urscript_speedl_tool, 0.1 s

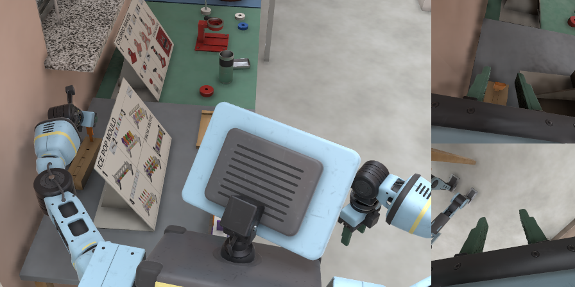R 383 1123 872, 1 100 0, 76 -1 65, 54. L -404 1170 1378, 12 66 74, 99 1 -17, 42. Base. Camera 1316, 1 68 73, 100 -2 0

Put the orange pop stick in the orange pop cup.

speedl(in_tool([0.000, 0.000, 0.000, 0.00, 0.00, 0.00]), a=5) # right
rq_move(131) # right
speedl(in_tool([-0.053, 0.001, 0.047, 0.00, 0.00, 0.00]), a=5) # left
rq_move(164) # left
set_base([0.000, 0.000, 0.00])
